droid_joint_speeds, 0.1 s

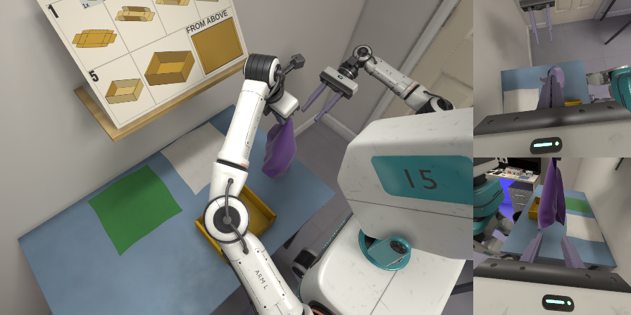R joints 82 79 -75 75 -33 92 -84, 445 -359 211, 7 86 -50, 100 -8 0, 48. L joints 114 -6 -72 53 -66 93 -26, 445 -158 349, -4 -43 -90, -100 8 0, 2. Torso joints 293. Base. Camera 183 332 969, 36 -41 -84, -73 -69 2

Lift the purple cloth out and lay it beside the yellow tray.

[-0.26, 0.08, -0.05, -0.03, 0.42, -0.05, -0.30, 0.62, 0.05, -0.05, 0.06, -0.08, 0.05, 0.01, 0.03, 1.00, 0.000, 0.000, 0.000, 0.00]
